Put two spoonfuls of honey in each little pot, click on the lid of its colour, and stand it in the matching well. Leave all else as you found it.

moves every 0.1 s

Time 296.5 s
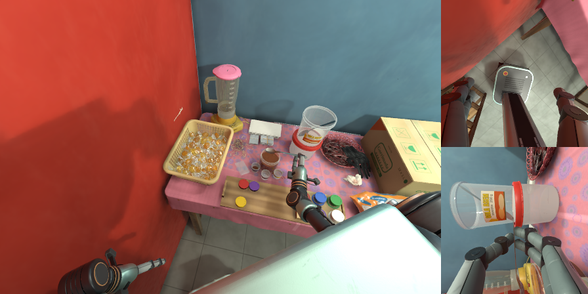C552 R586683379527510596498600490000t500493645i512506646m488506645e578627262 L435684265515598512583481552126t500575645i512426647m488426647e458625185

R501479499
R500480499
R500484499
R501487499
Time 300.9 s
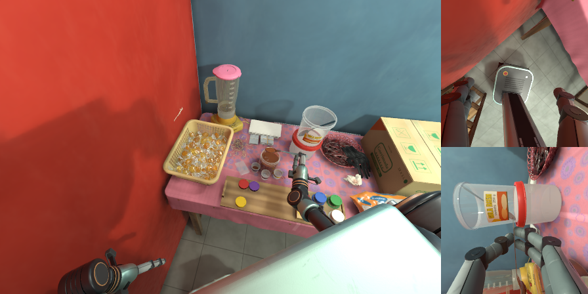C552 R586682379527510596498599490000t500493645i512506646m488506645e580627261 L435684265515598512583481552126t500575645i512426647m488426647e458625185

R500480499
R500484499
R501487499
hold
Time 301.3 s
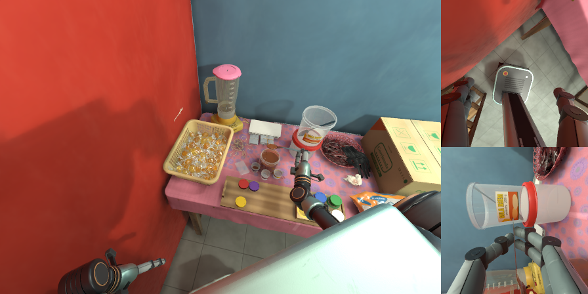C552 R587675379527510596498599490000t500493645i512506646m488506645e584625258 L435684265515598512583481552126t500575645i512426647m488426647e458625185

R500497499
hold
hold
hold
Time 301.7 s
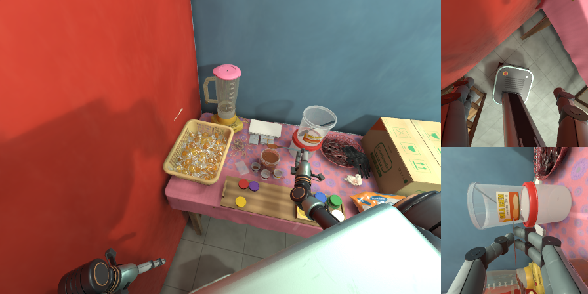C552 R587675379527510596498599490000t500493645i512506646m488506645e584625258 L435684265515598512583481552126t500575645i512426647m488426647e458625185

hold
hold
hold
hold
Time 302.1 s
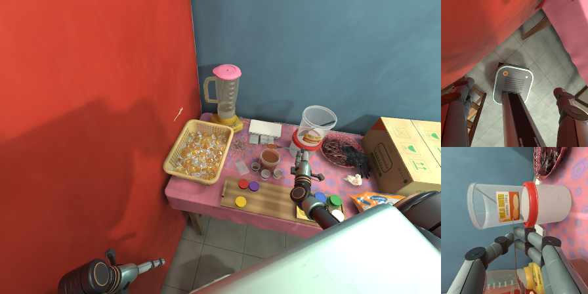C552 R587675379527510596498599490000t500493645i512506646m488506645e584625258 L435684265515598512583481552126t500575645i512426647m488426647e458625185

hold
hold
hold
hold
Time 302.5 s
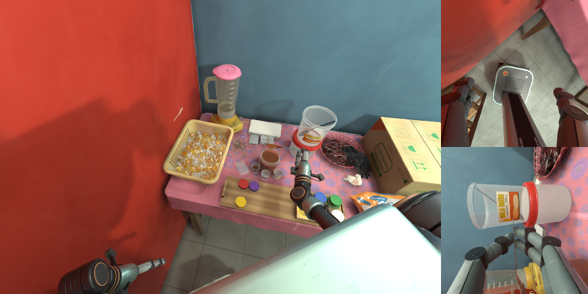C552 R587675379527510596498599490000t500493645i512506646m488506645e584625258 L435684265515598512583481552126t500575645i512426647m488426647e458625185

hold
hold
hold
hold
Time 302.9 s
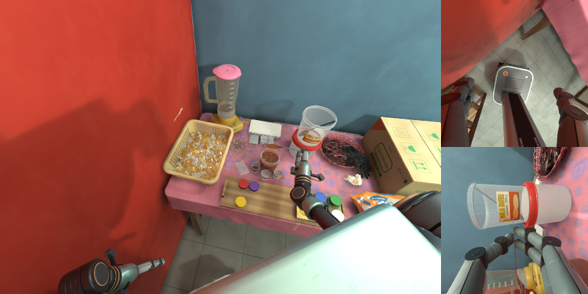C552 R587675379527510596498599490000t500493645i512506646m488506645e584625258 L435684265515598512583481552126t500575645i512426647m488426647e458625185

hold
hold
hold
Rt500524486m500478487
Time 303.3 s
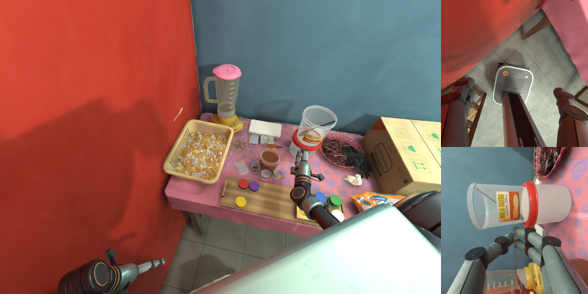C552 R587675379527510596498599490000t500493645i512506646m488506645e584625258 L435684265515598512583481552126t500575645i512426647m488426647e458625185

hold
hold
hold
hold
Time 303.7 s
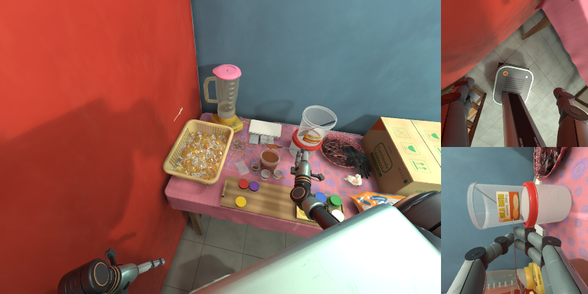C552 R587675379527510596498599490000t500493645i512506646m488506645e584625258 L435684265515598512583481552126t500575645i512426647m488426647e458625185

hold
hold
hold
hold
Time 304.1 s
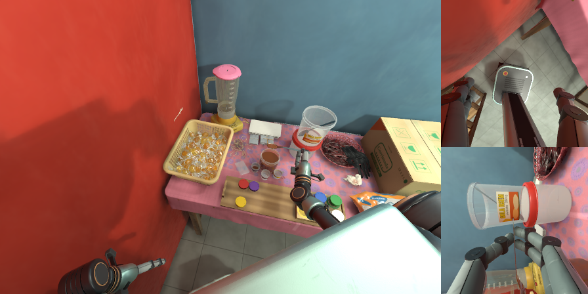C552 R587675379527510596498599490000t500493645i512506646m488506645e584625258 L435684265515598512583481552126t500575645i512426647m488426647e458625185

hold
hold
R502502500
R504507502500499500500
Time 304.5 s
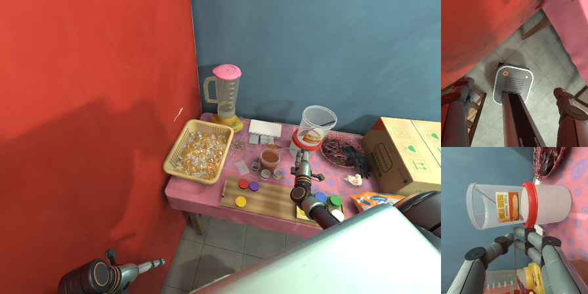C552 R587676379527510596498600490000t500493645i512506646m488506645e584625258 L435684265515598512583481552126t500575645i512426647m488426647e458625185

R507513505500497500500
R508517506500496500500
R506519506500496500500
R501518504500495500500
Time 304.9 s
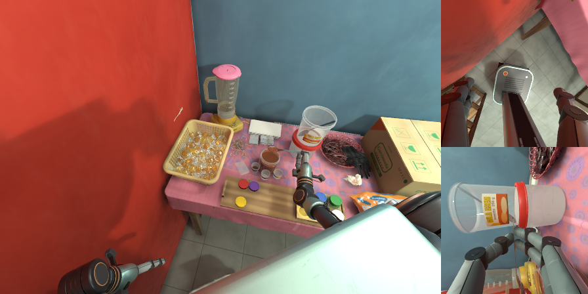C552 R590683382521510597499600490000t500493645i512506646m488506645e582625264 L435684265515598512583481552126t500575645i512426647m488426647e458625185

R491512500500495500500
R481506495500494499500
R469503492500492497500
R462501490499490494500
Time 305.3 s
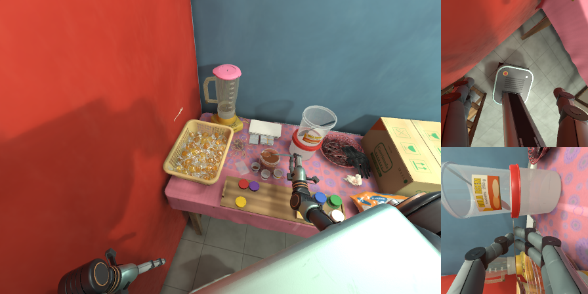C552 R580687380512510599503599490000t500493645i512506646m488506645e579627264 L435684265515598512583481552126t500575645i512426647m488426647e458625185

R470493492499492488500
R482484496499495482500
R486478499498498475500
R485477500498499469500
